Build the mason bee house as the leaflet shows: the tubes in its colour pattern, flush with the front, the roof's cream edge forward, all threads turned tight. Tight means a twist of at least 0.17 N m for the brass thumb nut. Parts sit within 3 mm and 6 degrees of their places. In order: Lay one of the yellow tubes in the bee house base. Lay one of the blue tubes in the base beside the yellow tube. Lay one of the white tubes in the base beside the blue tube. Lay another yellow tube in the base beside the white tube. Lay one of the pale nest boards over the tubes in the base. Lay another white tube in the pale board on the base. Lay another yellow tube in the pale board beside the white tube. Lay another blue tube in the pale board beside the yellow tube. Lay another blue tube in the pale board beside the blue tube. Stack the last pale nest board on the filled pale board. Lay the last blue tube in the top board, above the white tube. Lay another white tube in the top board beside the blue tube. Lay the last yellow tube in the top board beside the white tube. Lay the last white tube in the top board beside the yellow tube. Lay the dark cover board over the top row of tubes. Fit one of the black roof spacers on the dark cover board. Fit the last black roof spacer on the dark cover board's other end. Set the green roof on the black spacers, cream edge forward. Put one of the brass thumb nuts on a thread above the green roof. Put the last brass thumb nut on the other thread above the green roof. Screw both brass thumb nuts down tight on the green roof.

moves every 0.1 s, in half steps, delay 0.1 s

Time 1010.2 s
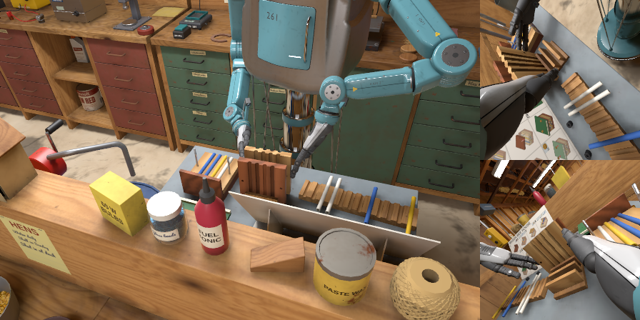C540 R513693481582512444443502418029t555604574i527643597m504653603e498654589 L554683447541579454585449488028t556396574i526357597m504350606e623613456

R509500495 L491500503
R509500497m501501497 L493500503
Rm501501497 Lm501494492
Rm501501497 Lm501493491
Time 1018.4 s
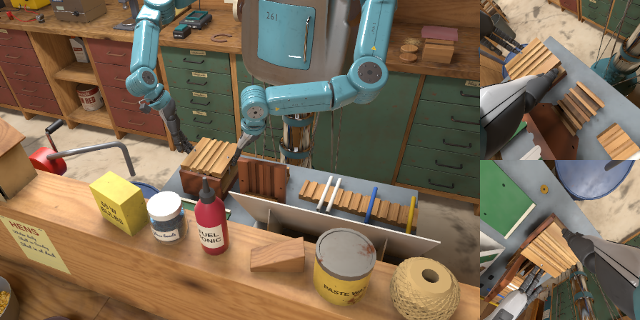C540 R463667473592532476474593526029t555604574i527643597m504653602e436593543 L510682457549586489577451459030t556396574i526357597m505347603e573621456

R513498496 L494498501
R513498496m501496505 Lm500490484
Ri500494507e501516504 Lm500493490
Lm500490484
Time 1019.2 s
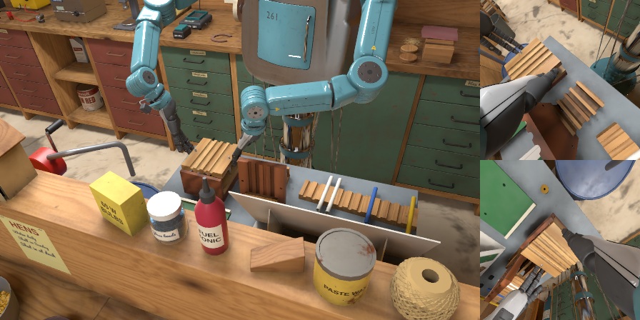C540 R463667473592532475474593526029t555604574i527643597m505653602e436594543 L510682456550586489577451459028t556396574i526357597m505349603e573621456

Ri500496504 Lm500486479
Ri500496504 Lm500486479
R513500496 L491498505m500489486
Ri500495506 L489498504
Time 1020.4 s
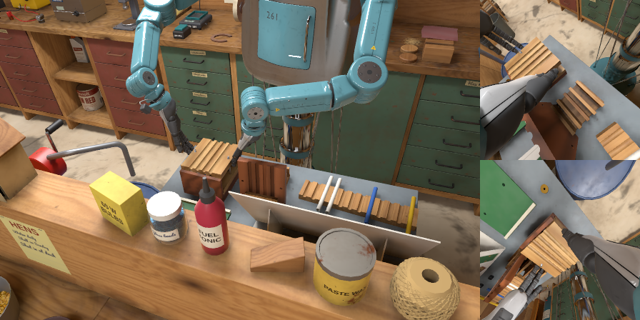C540 R463667473592532475474593526030t555604574i527644597m504653602e436594543 L510682456550586489576451459029t556396574i526357597m504347602e573621456

R511510498m500496505 L493508505m500490487
R511528498i500494506m501496504 L493526505m500491488
R513540496m501495505 L491538505m500491487
R513542496m500494506 L491540505m500490485
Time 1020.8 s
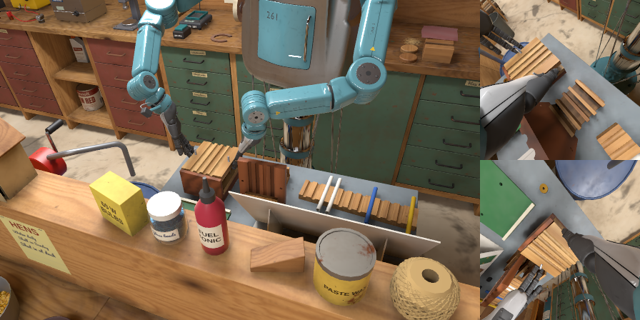C540 R463672473592532476475593526029t555604574i527643597m505653603e438598542 L510688456550586489576450459030t556396574i526357597m504346602e573622457

R512536498m500496503 L491534505m500491486
R512528498 L491524505
R513516496 L491512505m500490485
Ri500495505m501496505 Lm500491487
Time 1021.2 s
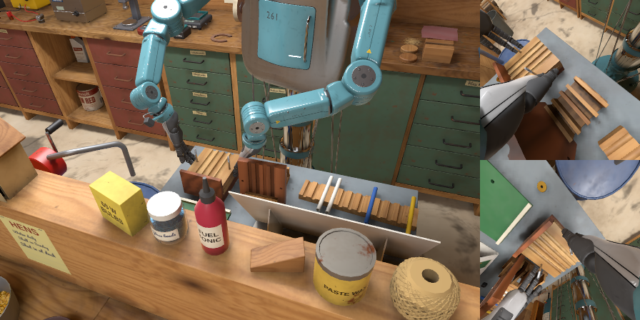C540 R463678473592532476474593526029t555604574i526643597m504652602e442603540 L510694456550586489576450459030t556396574i526357597m504347602e571624459

Rm501495505 L491498505
hold
Rm501497504 Lm500491488
R504498501m501496505 L498496500m500491487
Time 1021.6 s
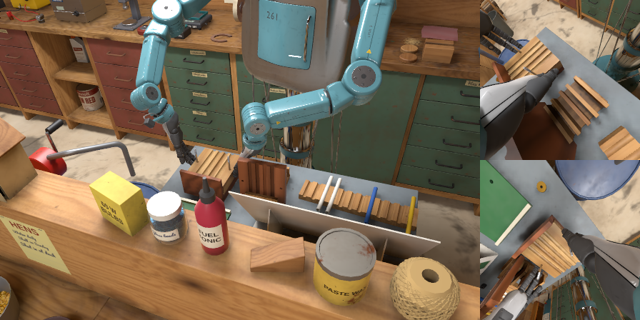C540 R463678473591532476474593526028t555604574i526642598m504652603e442603540 L510694456550586489577451459029t556396574i526357597m504347602e572624459

R493496505m501496504 L511494496
R485488508m501498502 L517484493m500492489
R482474509i500498502 L520472491m500493490
R485466508i500501500m500502498 L515466492m500496495
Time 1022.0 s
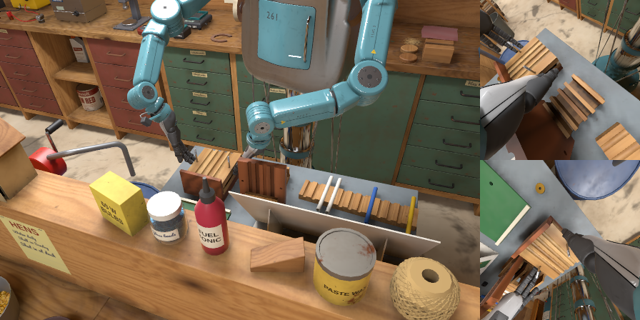C540 R461675474592530475476594525025t555604574i527638602m505650606e440602542 L513691455548587490577452458034t556396574i526357597m504339590e576624457

R489468506i500504496m499503497 L509466495m500499499
R493478503i500504496 L505478497m500506509
R498490500 Lm500507511
Rm500501499 L502498500m500507510
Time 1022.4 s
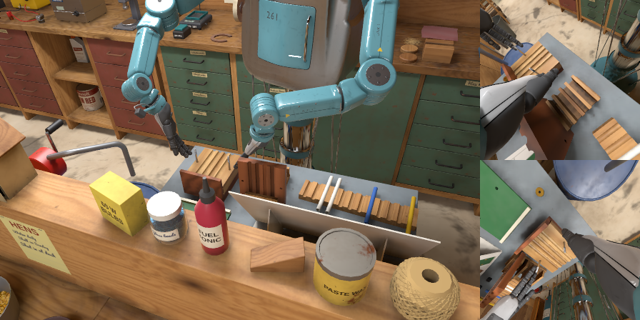C540 R459671475592529475477594525029t555604574i527643598m504653603e437599544 L514686454548587490577453458032t556396574i526357597m504341595e578622456

Ri500501499 Lm500505506
L500500500m500503503
Lt505503502i499502503m500504504
Lt521524515i496511512m499526519
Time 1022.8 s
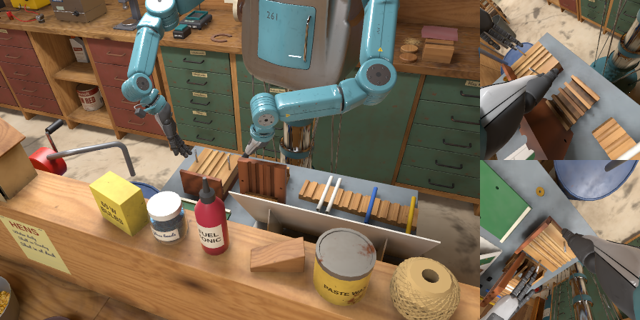C540 R459671475592529475477594525030t555604574i527644597m504653602e437599544 L515686454548587490577453458030t557397575i526357598m504347602e578622456

Lt519554534i492520518m499579519
Lt493581546i490529521m501603483
Lt448593537i493528516m503581454
Lt446568519
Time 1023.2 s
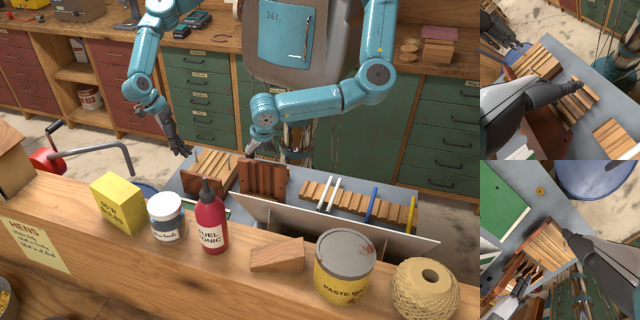C540 R459671475592529475477594525030t555604574i527644597m504653602e437599544 L515686454548587490577453458039t560472621i516385620m505450597e578622456

Lt461539503
Lt486517497m500501494
Lt492507498m500500498
Lt493503499
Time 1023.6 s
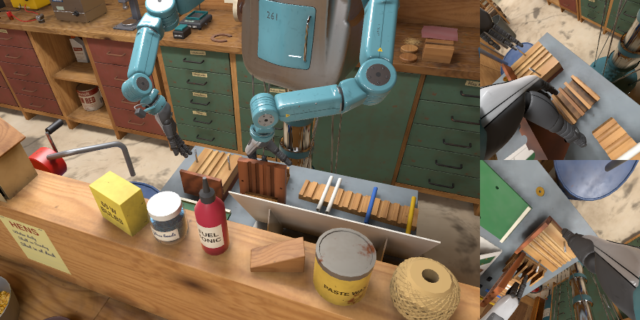C540 R459671475592529475477594525030t555604574i527644597m504653602e437599544 L515686454548587490577453458071t521511624i516394623m506457575e578622456

R498500502 L506502499t494495501i499512502
R495500503 L518504499502500502500t497489501i499518502
R495500505 L535506498503500507500t499488501i500517501
R493500505 L554510495502500511500t500489500i500513500
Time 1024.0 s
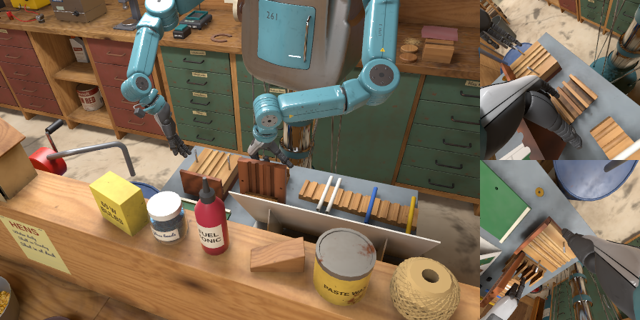C540 R458671476592529475477594525030t555604574i527644597m504653602e437599545 L518687454546588491578455458056t515504624i515410625m506456574e583623455

R491500507 L572514494502500512500i500512500
R488500508 L583516492504500515500i500513500
R486500510 L586516492505500517500t500498498i500512500
R484500513 L590516493503500517500t500492499i500512500
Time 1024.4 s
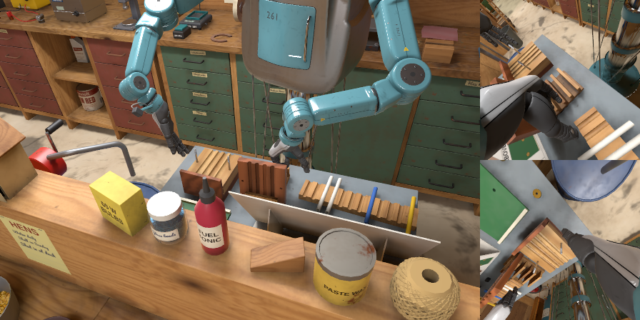C540 R456671477592529475477594525030t555604574i527644597m504653602e436599546 L535690453536593492583464457041t515496624i515425625m506456574e604622455

R481500515 L590516493503498517500t500488500i500512500
R481500515 L591516491504498515500t500488500i500511500
R479500515 L591516491504500515500t500488500i500505500
R479500517 L589516491505500517500t500489500i500504500
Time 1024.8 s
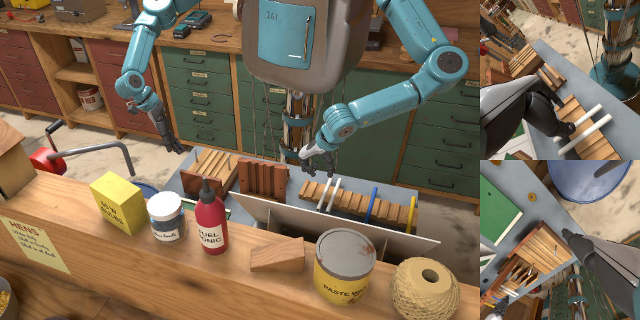C540 R452671481592529475477594525030t555604574i527644597m504653602e434599548 L554694451525597495587476457022t515483624i515437625m506456574e625616459

R479500515e493494507 L588514493505500517500t500489500
R482500513e493494505 L591514491504500515500t500489500
R482498511e495496505 L591514491504500515500t500499500i500503500
R486498510 L591514491503500517500t500497499i501506498m500500498
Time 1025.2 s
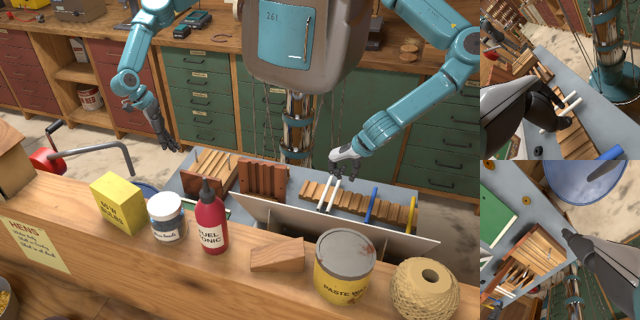C540 R448671484592529475477594525030t555604574i527644597m504653602e433598550 L573697449513599498589488456009t515472624i515439626m506456574e639607464

R488500508 L586514492504500515500t500497500i500499500m499500500
R490502509 L578512493502500512500t500497500i500501500m500500501
R491500507 L562508494502500512500t501494499i501503499m500500499
R493500505 L543506495503500509500t500498500i500498500m501500500
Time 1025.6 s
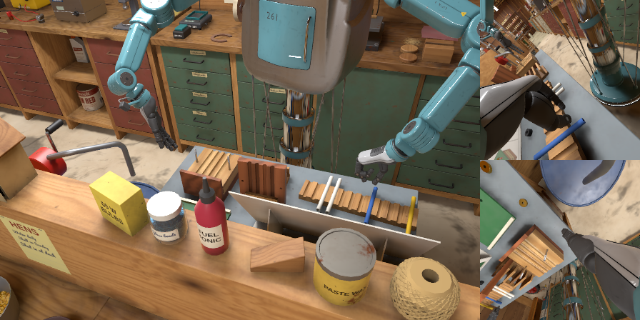C540 R446671485592529475477594525030t555604574i527644597m504653602e432598551 L589699448502600500590498456005t515469624i516442625m506456574e646600467

L527504498501500504500
L512502500m500500501
R498500500
hold
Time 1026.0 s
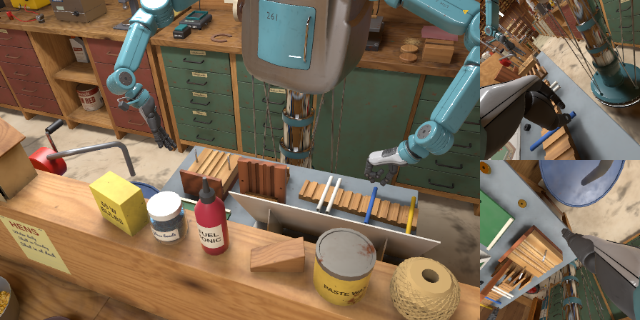C540 R445671486592529475477594525030t555604574i527644597m504653602e432598551 L592699448500600500590500456006t515468624i516439625m506456574e647600468

hold
hold
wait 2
L500512500
L500524500
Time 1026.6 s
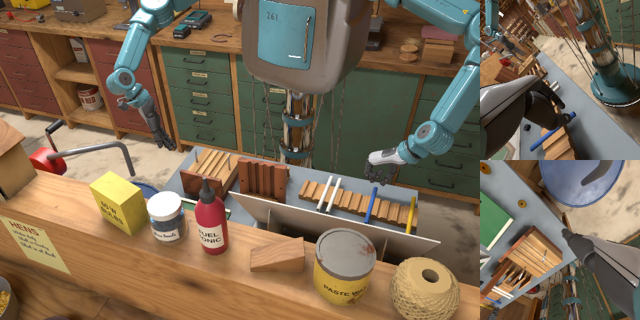C540 R445671486592529475477594525030t555604574i527644597m504653602e432598551 L592700448500600500590500456006t515468624i516439625m506456574e646601468

L500528500
L500526500e490518498
L500524500
L500520500t500498500i500501500
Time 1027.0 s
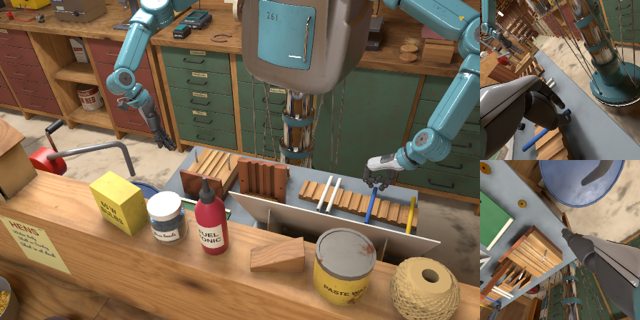C540 R445671486592529475477594525030t555604574i527644597m504653602e432598551 L592706448500600500590500456006t515468624i516439625m506456574e644605468

Lt500495500i500503500
L500504500500502500500
Lt500496500i500504500
L500500500t500499500i500501500
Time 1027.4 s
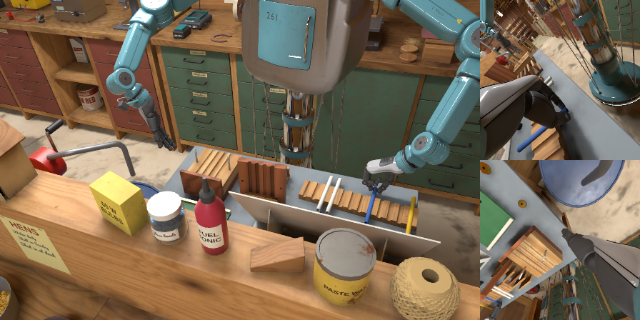C540 R445671486592529475477594525030t555604574i527644597m504653602e432598551 L592708448500600500590500456002t515465625i516441625m506456574e644607468

Lt500495498i501505498m500500498
Lt501490496i502509496m500500497
L500498500t501489496i502510496
L500482500i501510497m500500497
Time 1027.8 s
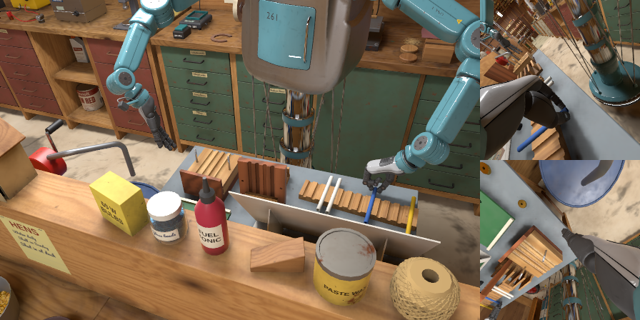C540 R445671486592529475477594525030t555604574i527644597m504653602e432598551 L592707448500600500590500456000t516464624i516442625m506456572e644606468

L500460500m500500497
L496434501m500500497
L489412502m500500497
L479402507
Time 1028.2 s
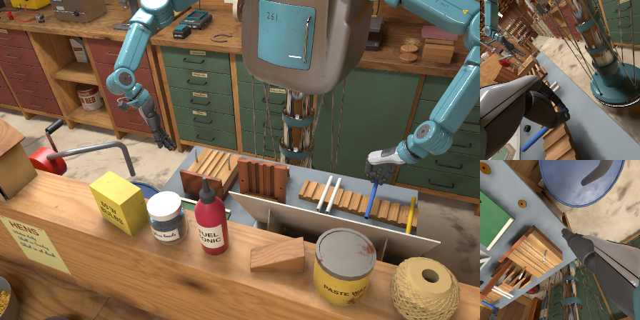C540 R445671486592529475477594525030t555604574i527644597m504653602e432598551 L591694448500600500590500456000t515464624i516442625m506456569e648595467

L465402512502498500500m500500497
L448410518
L433420525m500500497
L420436529
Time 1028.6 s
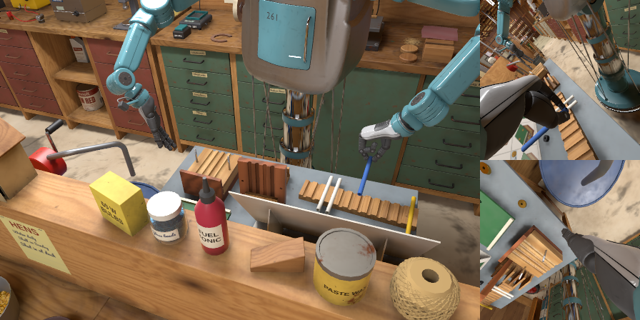C540 R445671486592529475477594525030t555604574i527644597m504653602e432598551 L581675452500600500590500456000t515464624i516442625m507456566e649582466

L409452531502500500500m500500497
L403466534502498500500
L399476536
L397484535502498500500
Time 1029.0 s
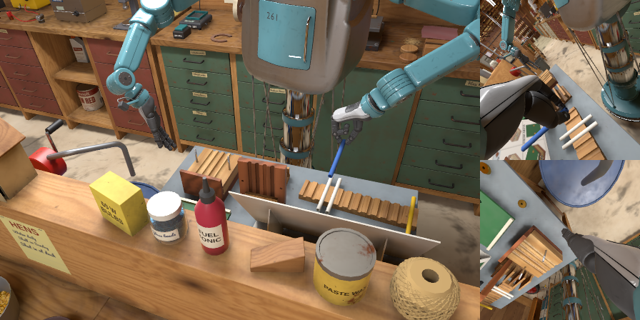C540 R445671486592529475477594525030t555604574i527644597m504653602e432598551 L561667459501600501590500457000t515464624i516442625m507456563e645594464

L396486537502498500500
L396486537e427580477
L396486537
L396486537502498500500
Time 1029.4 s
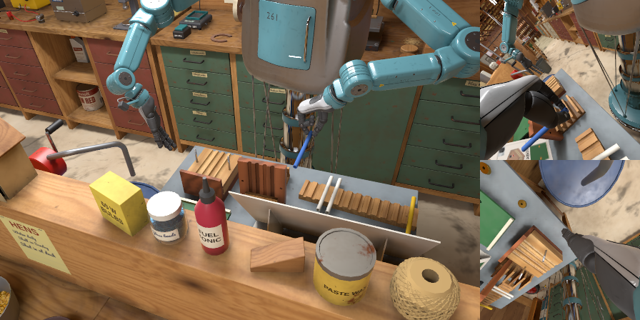C540 R445671486592529475477594525030t555604574i527644597m504653602e432598551 L538664467501600502590500457000t515464624i516442625m507456563e629613459

L398488538
L399488536
L399486536500498500500
L398488538
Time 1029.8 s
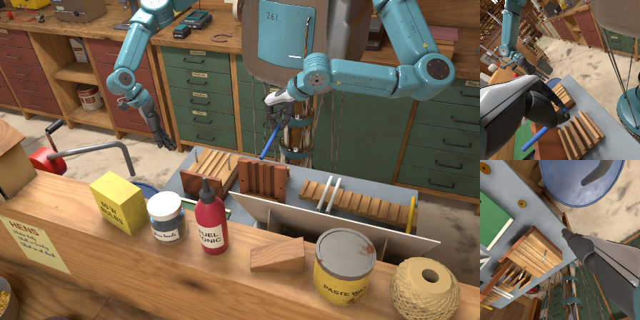C540 R445671486592529475477594525030t555604574i527644597m504653602e432598551 L516661475501600503591500459000t515464624i516442625m507456563e607624457

L398494538
L399508536
L403526534502498502500
L418552531
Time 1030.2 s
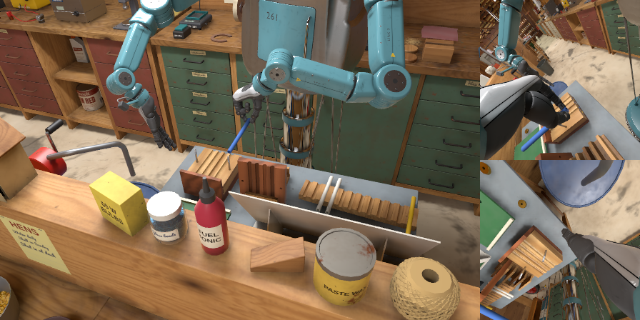C540 R445671486592529475477594525030t555604574i527644597m504653602e432598551 L494663483502600504591500459000t515464624i516442625m507456563e584629460

L435576525
L459590515
L478592508
L491574503
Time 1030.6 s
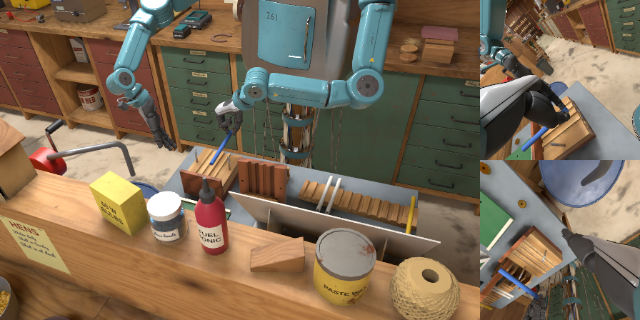C540 R445671486592529475477594525030t555604574i527644597m504653602e432598551 L484680487501600504591500460000t515464624i516442625m507456563e576634467

L498550500
L500524500
hold
hold
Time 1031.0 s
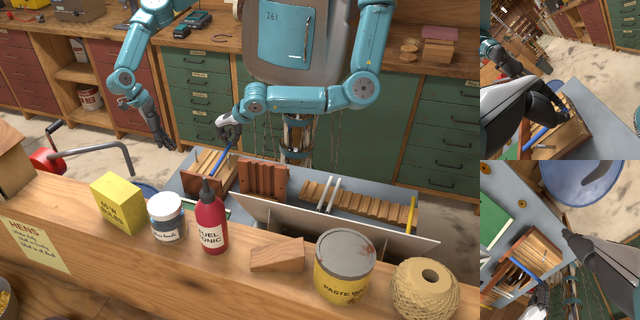C540 R445671486592529475477594525030t555604574i527644597m504653602e432598551 L484686487501600504591501460000t515464624i516442625m507456563e575636469

hold
hold
L500500500500498498500
hold
L500500500
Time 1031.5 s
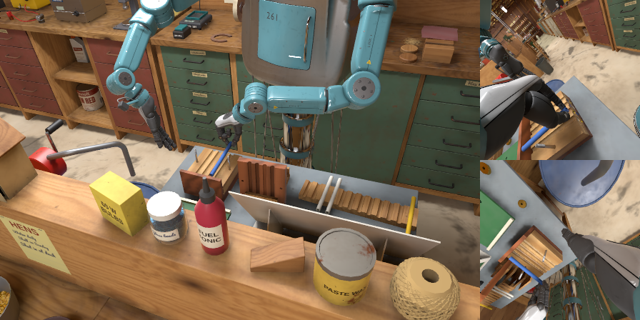C540 R445671486592529475477594525030t555604574i527644597m504653602e432598551 L484687487501600504592500460000t515464624i516442625m507456563e575636469

hold
hold
L501512496496500501500
L499522492493498503500
L500526490494496501500
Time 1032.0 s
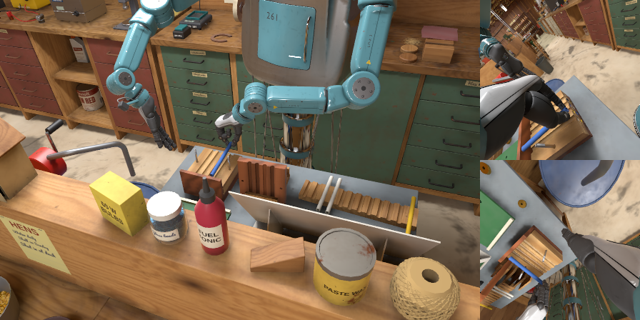C540 R445671486592529475477594525030t555604574i527644597m504653602e432598551 L484688486501600502592500461000t515464624i516442625m507456563e576636470

L499524492496496501500
L499522496
L500518500
L500510500
